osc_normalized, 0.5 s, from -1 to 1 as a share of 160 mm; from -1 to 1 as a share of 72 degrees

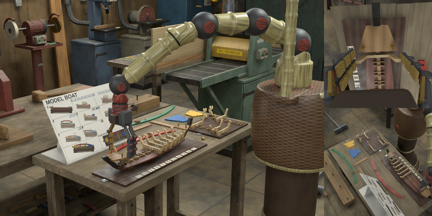R 456 669 92, 0 0 -100, 100 1 0, 102. Camera -837 1945 828, 62 -73 -29, -77 -64 0

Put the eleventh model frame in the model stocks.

[-0.001, 0.000, -0.073, 0.000, 0.000, 0.000, -0.42]
